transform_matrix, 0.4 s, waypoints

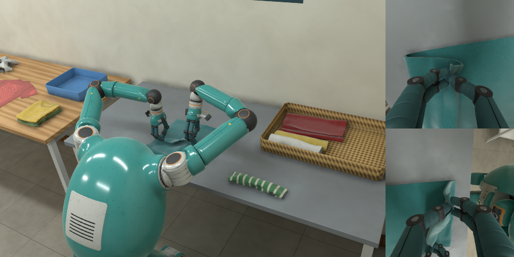R 392 -109 120, -39 2 -92, -92 -1 39, 0, tips 0 -6 143, 12 8 146, -12 8 146. L 438 100 41, 2 -1 -100, 97 -23 2, 0, tips 0 5 143, 12 -8 145, -12 -8 146. Base. Camera -798 -915 1153, 69 46 -56, 50 -86 -10
right matrix: 0.000 -0.923 -0.386 0.392 -1.000 -0.006 0.016 -0.109 -0.017 0.386 -0.922 0.120; gripper: 0.000; thumb: 0.000 -0.006 0.143; index: 0.012 0.008 0.146; middle: -0.012 0.008 0.146
left matrix: 0.231 0.973 0.020 0.438 0.973 -0.231 -0.008 0.100 -0.003 0.022 -1.000 0.041; gripper: 0.000; thumb: 0.000 0.005 0.143; index: 0.012 -0.008 0.145; middle: -0.012 -0.008 0.146
base: 0.000 0.000 0.000

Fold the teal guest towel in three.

right matrix: -0.001 -0.929 -0.371 0.388 -1.000 -0.003 0.010 -0.109 -0.010 0.371 -0.929 0.122; thumb: 0.000 0.011 0.132; index: 0.012 -0.009 0.137; middle: -0.012 -0.009 0.138
left matrix: 0.159 0.980 -0.121 0.428 0.987 -0.159 0.016 0.107 -0.003 -0.122 -0.993 0.067; thumb: 0.000 -0.012 0.133; index: 0.012 0.007 0.137; middle: -0.012 0.009 0.137
base: 0.000 0.000 0.001
